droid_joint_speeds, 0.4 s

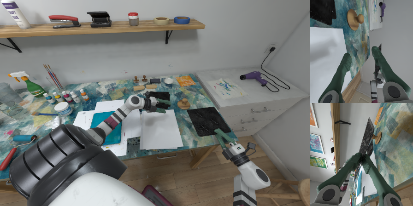R joints 16 2 59 -76 55 -20, 529 -43 136, 55 83 0, 0 -1 -100, 1. L joints 8 35 79 -91 48 30, 520 261 132, 70 -55 -45, 42 -20 89, 54. Torso joints 805. Camera 115 49 654, 55 40 -73, 59 -81 0

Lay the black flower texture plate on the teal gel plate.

[0.00, -0.01, 0.00, -0.01, -0.01, 0.00, 1.00, -0.26, -0.81, 0.08, 0.46, -0.11, -1.23, 0.59, 0.000]
